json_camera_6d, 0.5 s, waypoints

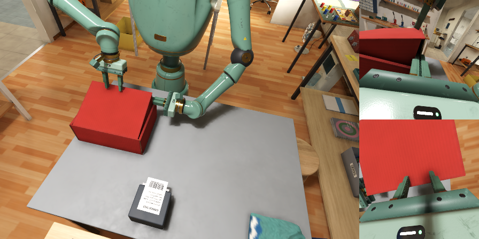R -281 -141 842, -12 77 63, -97 -22 9, 50. L -131 -89 893, -98 -21 8, 22 -80 56, 2. Base. Camera 784, 6 -62 -79
{"right": {"position": [-0.281, -0.141, 0.842], "rotation": [-0.209, 0.605, -0.769, -0.971, -0.222, 0.089], "gripper": 0.050}, "left": {"position": [-0.131, -0.089, 0.893], "rotation": [0.051, -0.563, -0.825, 0.216, -0.800, 0.559], "gripper": 0.002}, "base": [0.000, 0.000, 0.000]}

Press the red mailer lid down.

{"right": {"position": [-0.281, -0.141, 0.844], "rotation": [-0.207, 0.606, -0.768, -0.971, -0.223, 0.085], "gripper": 0.050}, "left": {"position": [-0.131, -0.092, 0.893], "rotation": [0.051, -0.576, -0.816, 0.213, -0.792, 0.573], "gripper": 0.017}, "base": [0.000, 0.000, 0.000]}
